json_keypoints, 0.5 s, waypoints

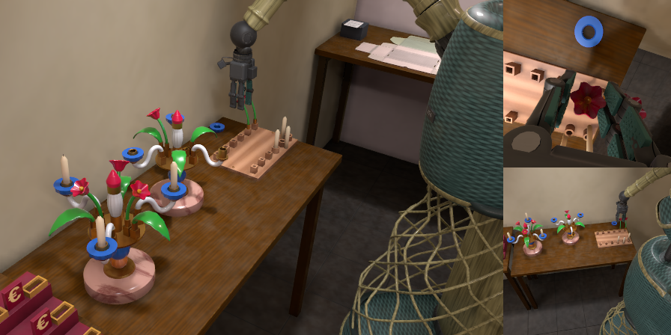R 699 -393 118, -4 3 -100, -47 -88 -1, 42. Base. Camera 726 1263 885, -4 -85 -53, -100 0 8
{"arm": {"points": [703.5, -396.7, 238.3, 713.9, -365.8, 118.7, 684.7, -420.4, 118.1]}, "base": [0.0, 0.0, 0.000]}

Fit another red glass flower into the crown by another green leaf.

{"arm": {"points": [703.4, -397.1, 239.3, 704.2, -384.3, 119.5, 694.4, -402.7, 119.3]}}
